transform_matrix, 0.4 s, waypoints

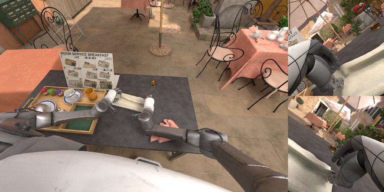R 569 98 857, 50 2 -87, 87 3 50, 30, tips 15 27 134, 25 74 135, 7 74 135, -11 43 71. L 570 343 857, 50 -1 -87, -87 2 -50, 30, tips 15 -27 134, 25 -73 135, 7 -74 135, -11 -44 71. Base. Head 14 54. Camera 125 21 1577, 56 14 -81, 25 -97 0
right matrix: -0.038 0.865 0.500 0.569 0.999 0.034 0.018 0.098 -0.002 0.500 -0.866 0.857; gripper: 0.030; thumb: 0.015 0.027 0.134; index: 0.025 0.074 0.135; middle: 0.007 0.074 0.135; ring: -0.011 0.043 0.071
left matrix: -0.026 -0.868 0.497 0.570 -1.000 0.023 -0.014 0.343 0.001 -0.497 -0.868 0.857; gripper: 0.030; thumb: 0.015 -0.027 0.134; index: 0.025 -0.073 0.135; middle: 0.007 -0.074 0.135; ring: -0.011 -0.044 0.071
base: 0.000 0.000 0.000
head: 0.251 0.949

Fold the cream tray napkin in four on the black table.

right matrix: -0.109 0.973 0.204 0.548 0.994 0.106 0.024 0.077 0.002 0.205 -0.979 0.928; index: 0.026 0.074 0.135; ring: -0.011 0.043 0.072
left matrix: -0.146 -0.967 0.208 0.550 -0.989 0.142 -0.031 0.345 0.000 -0.210 -0.978 0.928; thumb: 0.015 -0.028 0.134; middle: 0.007 -0.075 0.135; ring: -0.011 -0.044 0.070
